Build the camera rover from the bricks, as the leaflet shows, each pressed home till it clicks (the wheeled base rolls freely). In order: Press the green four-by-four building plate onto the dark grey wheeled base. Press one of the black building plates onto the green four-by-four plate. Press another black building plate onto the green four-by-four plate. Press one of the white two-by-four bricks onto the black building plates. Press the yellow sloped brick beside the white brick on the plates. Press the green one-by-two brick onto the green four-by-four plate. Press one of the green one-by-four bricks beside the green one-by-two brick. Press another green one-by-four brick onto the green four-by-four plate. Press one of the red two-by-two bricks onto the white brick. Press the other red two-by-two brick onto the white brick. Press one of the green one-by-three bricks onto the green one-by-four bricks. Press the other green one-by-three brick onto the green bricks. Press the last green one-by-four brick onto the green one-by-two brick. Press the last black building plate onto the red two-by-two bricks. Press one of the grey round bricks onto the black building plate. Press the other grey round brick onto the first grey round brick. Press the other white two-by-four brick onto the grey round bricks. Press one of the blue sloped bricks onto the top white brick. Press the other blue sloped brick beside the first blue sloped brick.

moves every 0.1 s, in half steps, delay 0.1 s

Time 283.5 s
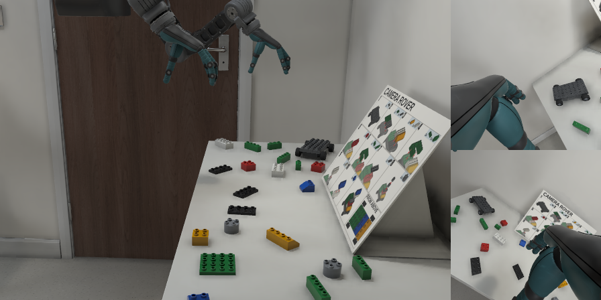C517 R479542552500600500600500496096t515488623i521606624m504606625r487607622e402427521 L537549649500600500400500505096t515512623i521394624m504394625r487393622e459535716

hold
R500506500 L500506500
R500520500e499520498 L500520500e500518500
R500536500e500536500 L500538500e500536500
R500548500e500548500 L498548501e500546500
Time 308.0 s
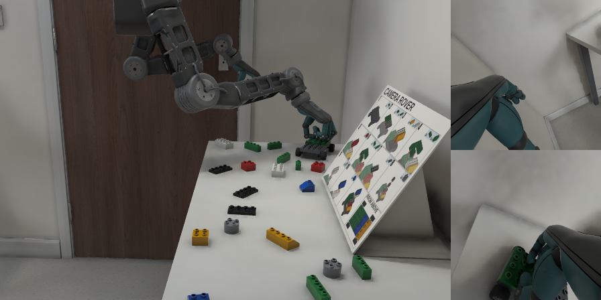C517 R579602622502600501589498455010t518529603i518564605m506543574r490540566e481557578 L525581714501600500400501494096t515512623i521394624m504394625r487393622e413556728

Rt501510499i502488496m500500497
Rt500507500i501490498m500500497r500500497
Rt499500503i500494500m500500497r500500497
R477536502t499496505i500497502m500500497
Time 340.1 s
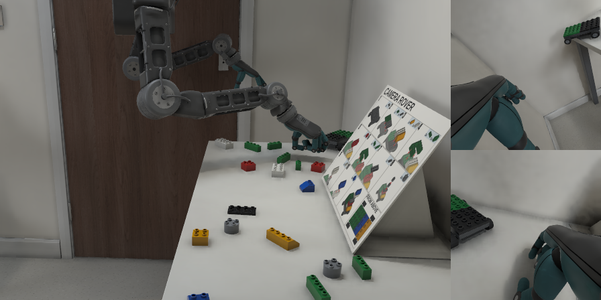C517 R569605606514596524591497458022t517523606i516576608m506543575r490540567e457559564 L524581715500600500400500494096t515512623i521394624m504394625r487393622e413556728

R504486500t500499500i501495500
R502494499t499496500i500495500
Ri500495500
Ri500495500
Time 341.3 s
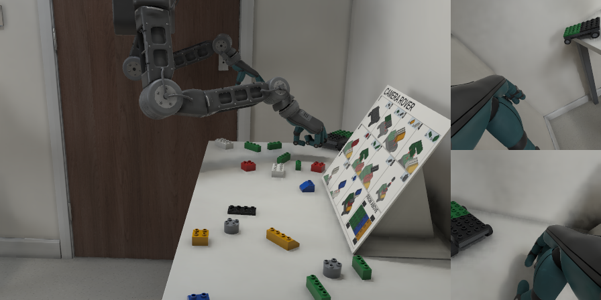C517 R570602606514596524591497458016t516519606i518557608m506543574r490540567e458559564 L524581715500600500400500494096t515512623i521394624m504394625r487393622e414556728

hold
Rt501504500i501497498m500500499r500500499
Ri500498499m500501500
Rt501505500i500498500
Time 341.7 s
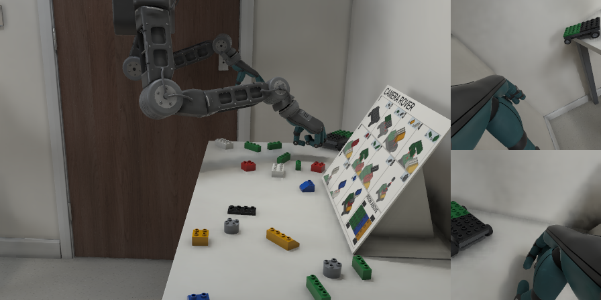C517 R570602606514596524591497458013t516520606i519553608m506543574r490540566e458559564 L524581715500600500400500494096t515512623i521394624m504394625r487393622e413556728

Rt501505500m500500501
Rt500505500
Rt500505500
Rt500505500
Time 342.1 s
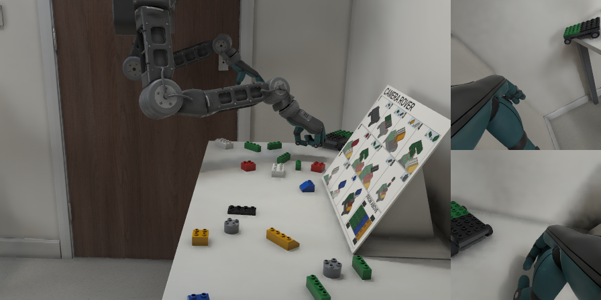C517 R570602606514596524591497458005t517527606i519551608m506544575r490540566e458559564 L524581715500600500400500494096t515512623i521394624m504394625r487393622e413556728

Rt500505500
R500498500t500502500i499509500
R501480502495500504500t499489501i497522500
R504458505489502506500t497485501i497520500
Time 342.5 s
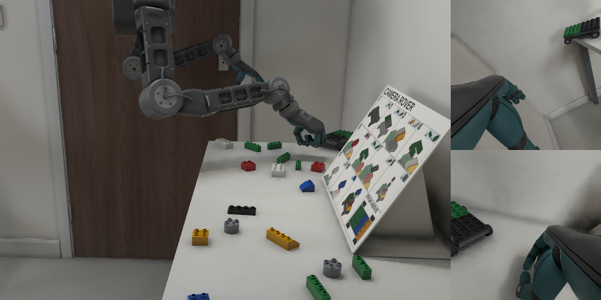C517 R570602606514596524591497458000t517533606i519553608m506543575r490540566e458559564 L524581715500600500400500494096t515512623i521394624m504394625r487393622e413556728

R519444523486506509500t499488500i498516500
R537444542485510512500t499494499
R550456560489514511500
R559474572492516507500t501499499e596488567
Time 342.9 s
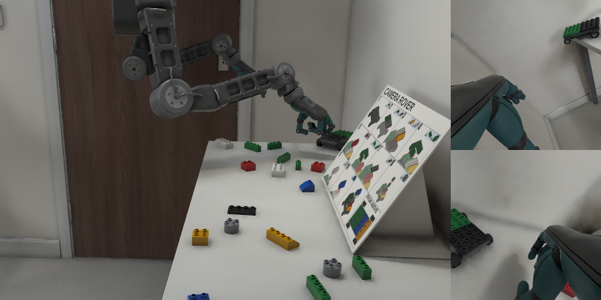C517 R574592609509598516589499455026t516518607i516575608m506543575r490540566e467559570 L524581715500600500400500494096t515512623i521394624m504394625r487393622e413556728

R560488576492518507500t501500500e606470550
R562492573491520505500e615456540
R564496572489520506500e610448555
R563500570488520509500e595446582
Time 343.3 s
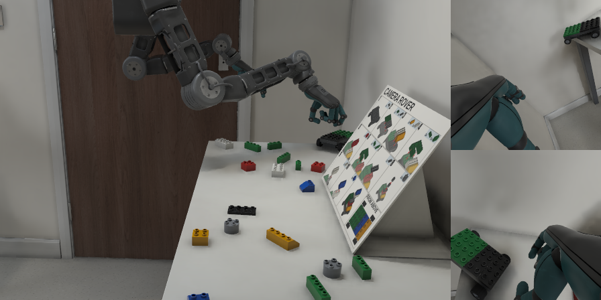C517 R586589625505599509582501443028t516517607i516576608m506543575r490540566e489554581 L524581715500600500400500494096t515512623i521394624m504394625r487393622e413556728

R551500562488516509500
R535502549491512505500
R518502525494506502500
hold
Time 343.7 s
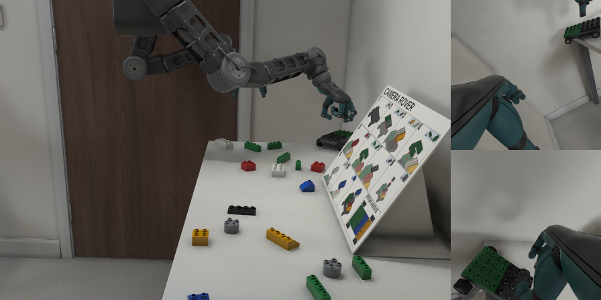C517 R597589637500600501575501434028t516517607i516576608m506543575r490540566e504544598 L524581715500600500400500494096t515512623i521394624m504394625r487393622e413556728

hold
hold
hold
Rt500498503i500503504m500500503
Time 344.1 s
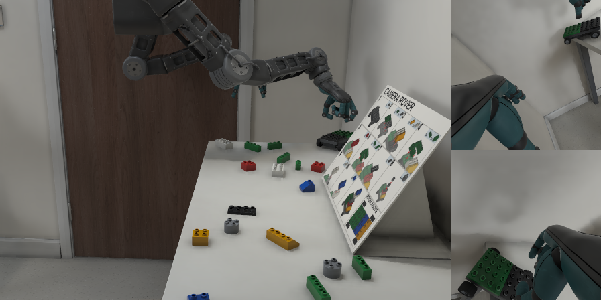C517 R597589638500600500574500433028t516517607i516576608m506543575r490540566e505542600 L524581715500600500400500494096t515512623i521394624m504394625r487393622e413556728

Rt501492512i501511513m499503519
Rt502482516i503521516m498523541
Rt499475512i506523510m499547543
Rt498479505i506516503m501558529
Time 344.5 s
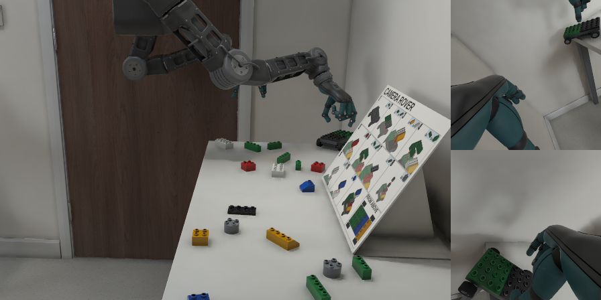C517 R597589638500600500574500433055t518504621i518595624m505554607r490540566e505543600 L524581715500600500400500494096t515512623i521394624m504394625r487393622e413556728

Rt498490501i505506500m502534510
Rt499496499i502502500m501520501
hold
hold
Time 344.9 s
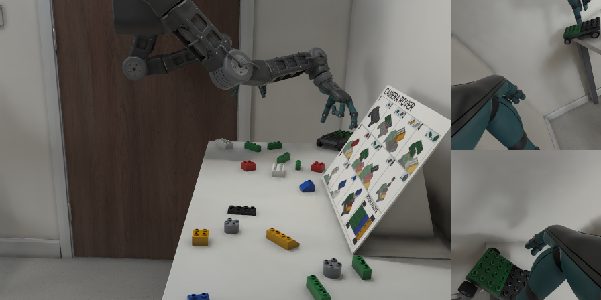C517 R597589638500600500574500433096t515489623i524606624m506603626r490540566e505543600 L524581715500600500400500494096t515512623i521394624m504394625r487393622e413556728

R503504501t500502500i500499500m500500499
R507526506t500510501i500489501m500489499
R509546512t500509502i500496501m500498500e516486509
R506552511t500520502i500493502m500492501r500500498e515486505
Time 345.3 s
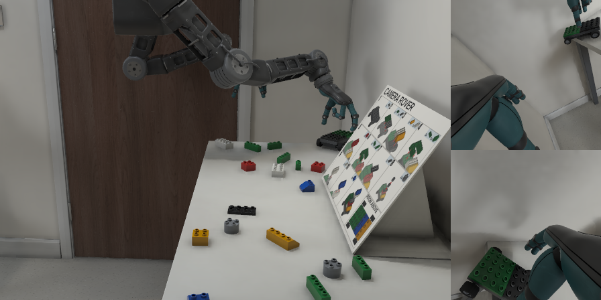C517 R598592639500600500574500433090t515494624i523599625m506600625r490540566e505542601 L524581715500600500400500494096t515512623i521394624m504394625r487393622e413556728

R505540502t500506501i500498500m500497500r500500501
R500530500500500500500t500516501i500490501m500489500r500500499
R498522501t500493499i500500499m500498500r500500501e503498501
Ri500501499e503498497
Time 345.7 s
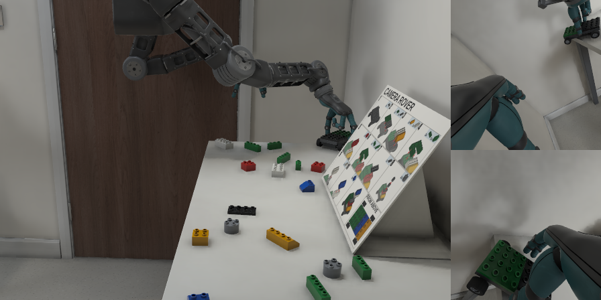C517 R599600640500600500574500433070t515508626i523593626m506593625r490540565e507540602 L524581715500600500400500494096t515512623i521394624m504394625r487393622e413556728

R501504497t500489499r500500501
Rt500496500
Rt500499500
Rt500504500i500494500m500496500
Rt500503499
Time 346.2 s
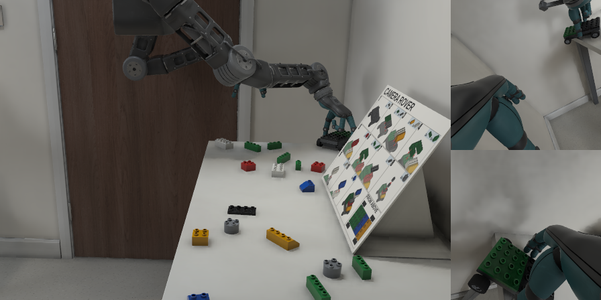C517 R599602640500600500574500433082t515498625i523595625m506595626r490540566e508540602 L524581715500600500400500494096t515512623i521394624m504394625r487393622e414556728

Rt500503500i500494500m500496500
Rt500504500i500495500m500495500
Rt500505500i500494500m500495500
Ri500495500m500495500
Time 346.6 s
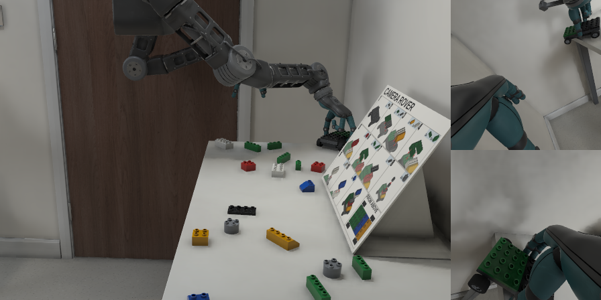C517 R599602640500600500574500433072t515502625i523588625m506590626r490540566e508540602 L524581715500600500400500494096t515512623i521394624m504394625r487393622e414556728

Rt500504500i500495500m500495500
Rt500504500i500495500m501495500
Rt500505500i501500500m501495500
Rt500501500i500499500m500499500
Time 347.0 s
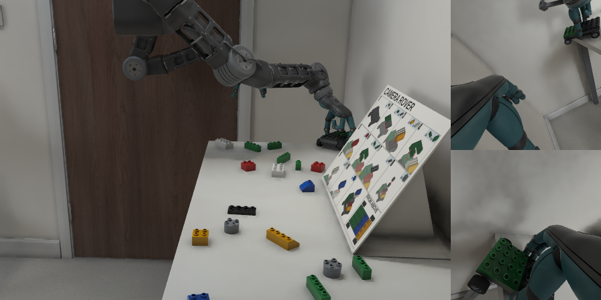C517 R599601640500600500574500433062t515507624i524583625m506583626r490540566e508540602 L524581715500600500400500494096t515512623i521394624m504394625r487393622e414556728

Rt500506500i500497500m500497499r500500499
Rt500511500i499493500m499495499r500500497
Rt500515499i499492499m500493498
Rr500500497
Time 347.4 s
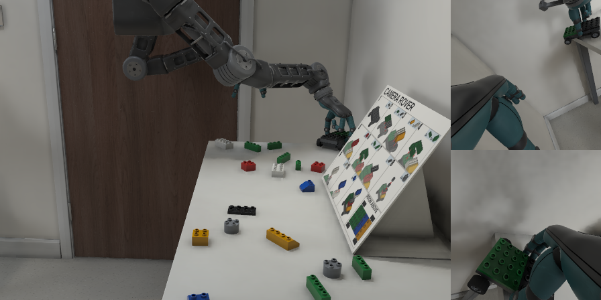C517 R599602640500600500574500433060t515507624i524582625m506583625r490540565e508540602 L524581715500600500400500494096t515512623i521394624m504394625r487393622e414556728

Rt501515499i499492500m500492499r500500497
R500498500t501517499i500491500m500492499
R500492500t501518499m500491499r500500497
R496486495i499490499
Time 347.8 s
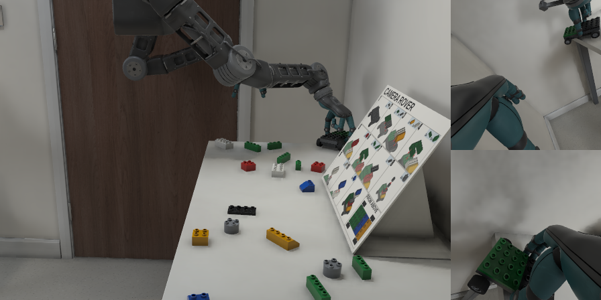C517 R599601640500600500574500433059t515508624i524582626m506582625r490540561e508540602 L524581715500600500400500494096t515512623i521394624m504394625r487393622e414556728

R483488478500496500500r500501497
R467494459500494500500
R457500448500494500500
R458500450500494500500r500501498
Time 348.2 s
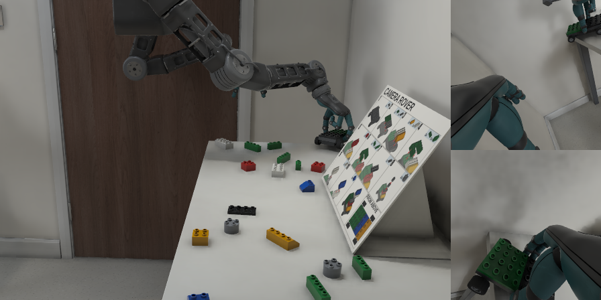C517 R595599636500600500576500435059t515508625i523581626m507582625r490541558e504544595 L524581715500600500400500494096t515512623i521394624m504394625r487393622e414556728

R460500451501492502500
R461500453501492502500
R459500449500492500500e465512434
R459500449500494500500e465508434
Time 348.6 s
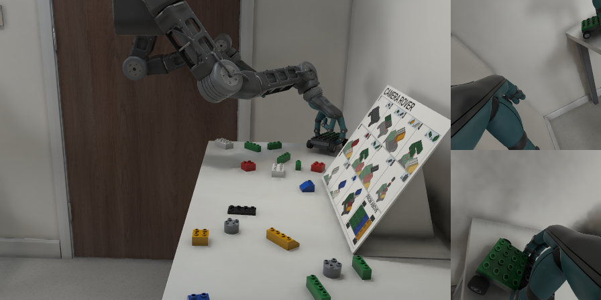C517 R587599625500600500579500439059t515508625i523581626m507582625r490542556e496549581 L524581715500600500400500494096t515512623i521394624m504394625r487393622e414556728

R459502449501494502500
R462502455501494502500
R472506466500494500500
R484510480
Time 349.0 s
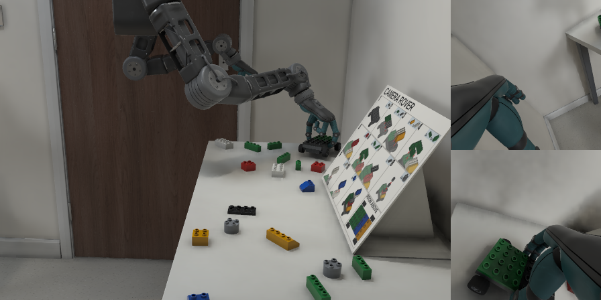C517 R578599615500600500582500443059t515508625i523581626m507582625r490542556e489551568 L524581715500600500400500494096t515512623i521394624m504394625r487393622e413556728

R495510491
R499508498
Rt502519498r500501500
hold
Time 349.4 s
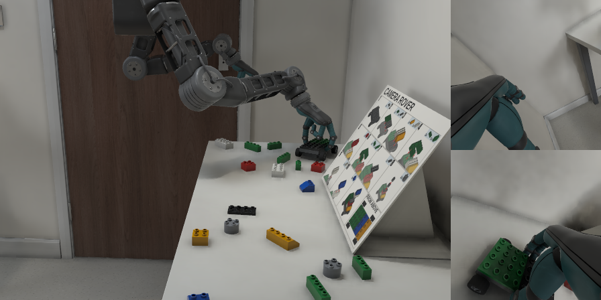C517 R576601612500600500583500444059t515508625i523581625m507582626r490542556e486551565 L524581715500600500400500494096t515512623i521394624m504394625r487393622e413556728

hold
hold
R500502500t501511500i500494500m499495499
Rt500502500i500499500m500499500
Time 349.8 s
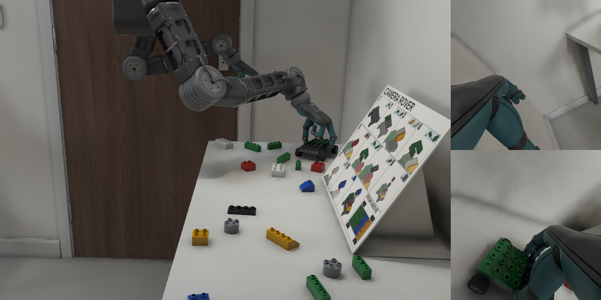C517 R576601612500600500583500444059t515508624i523581625m507582626r490543556e486551565 L524581715500600500400500494096t515512623i521394624m504394625r487393622e413556728

R500500500t500498500i500502500m500502500
Rt500497500i500504500m500504500
Rt500493500i500509500m500510500r500499502
Rt500488500i500513500m500513500r500499505
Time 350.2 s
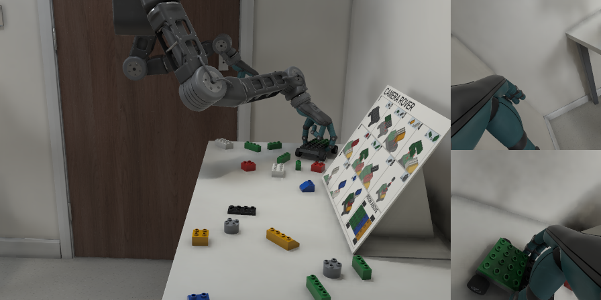C517 R576601612500600500583500444063t515505624i524584626m506584626r490543556e486551565 L524581715500600500400500494096t515512623i521394624m504394625r487393622e413556728

Rt500493500r500497506
Rr500498506
Rr500499505
Rt500501500
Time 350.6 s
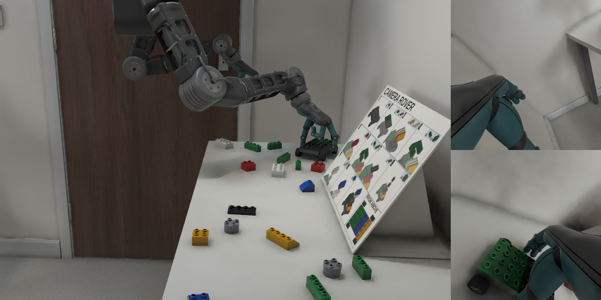C517 R576601612500600500583500444085t515496625i524596626m506596626r490540562e486551565 L524581715500600500400500494096t515512623i521394624m504394625r487393622e413556728

R500496500r500500502
R500488500
R502478499r500500501
R502470499
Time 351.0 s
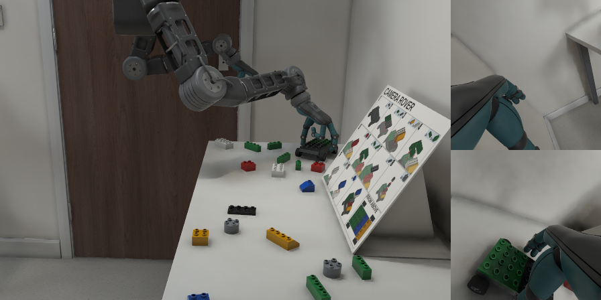C517 R576600612500600500583500444084t515497625i524596626m506597626r490540565e486551565 L524581715500600500400500494096t515512623i521394624m504394625r487393622e413556728

R498464501
R493454503
R475452507500502500500
R437468515500508500500e479506491
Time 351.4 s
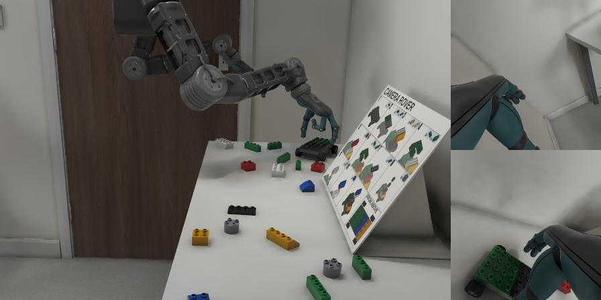C517 R576593612500600500583500444084t515497625i524596626m506597626r490540566e487550564 L524581715500600500400500494096t515512623i521394624m504394625r487393622e413556728

R402490524501512502500e460516491
R387502530501514502500e450520497
R386508532500514500500e446522503
R388508531498514501500e445520506
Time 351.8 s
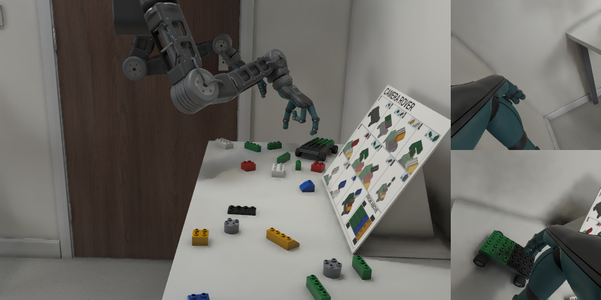C517 R558589617500600501579500438084t515497625i524596626m506597626r490540566e480553563 L524581715500600500400500494096t515512623i521394624m504394625r487393622e414556728

R385510530498512501500e445520508
R387508530501512502500e444518510
R387510530501514502500e445516512
R387508530500514500500e439516519
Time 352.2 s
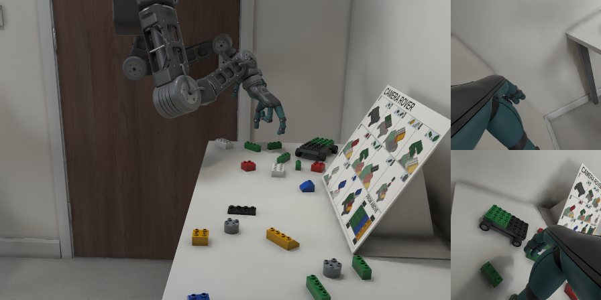C517 R535591623500600500573500431084t515497625i524596626m506597626r490540566e468557564 L524581715500600500400500494096t515512623i521394624m504394625r487393622e414556728

R388508531498512501500e409520536
R388510531499512503500e382518551
R395510529501512502500e383508548
R417506523500510500500e412500533
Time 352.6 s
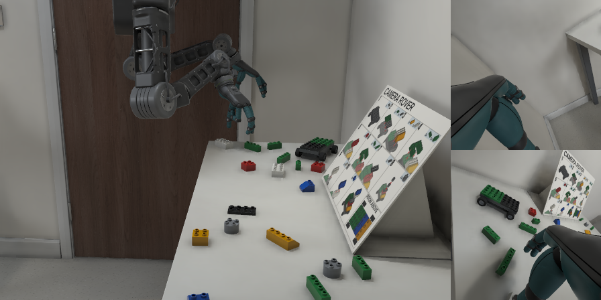C517 R511593629500600500566500425084t515497625i524596626m506597626r490540566e449561570 L524581715500600500400500494096t515512623i521394624m504394625r487393622e414556728

R445502514500506500500e446496520
R477502507500504500500e474498510
R494502502
hold
